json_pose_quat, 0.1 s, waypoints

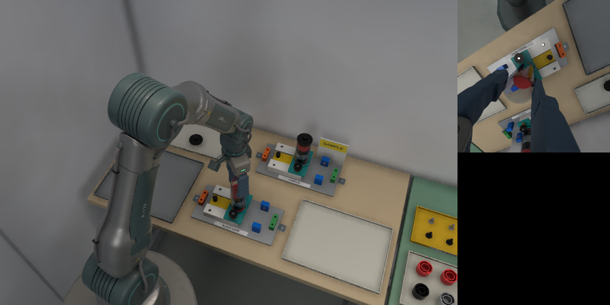R 468 -14 165, 0 0 -100, 56 83 0, 47. Base. Camera -148 -421 1261, 50 35 -79, 55 -84 -2
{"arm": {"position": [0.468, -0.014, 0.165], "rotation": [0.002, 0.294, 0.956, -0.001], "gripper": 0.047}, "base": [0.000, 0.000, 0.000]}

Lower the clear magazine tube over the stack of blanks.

{"arm": {"position": [0.469, -0.014, 0.155], "rotation": [-0.003, 0.294, 0.956, 0.000], "gripper": 0.037}, "base": [0.001, 0.001, 0.000]}
